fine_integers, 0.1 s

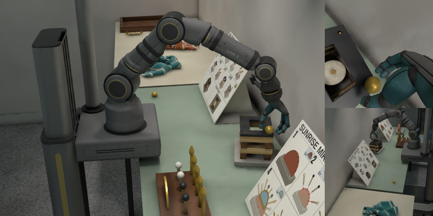R 537 -122 138, -35 -3 -94, 94 4 -35, 48, tips 13 9 104, 18 69 105, 3 69 105. Base. Camera 100 -1430 836, 6 91 -42, 100 -8 -3
53739,-12227,13760,-19878,-20806,3915,4830,1272,851,10404,1754,6945,10530,323,6936,10499,0,0,0

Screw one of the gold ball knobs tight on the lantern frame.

53745,-12212,13760,-19871,-20802,3933,3908,1272,1351,10404,1754,6445,10530,324,6436,10499,-8,-1,0
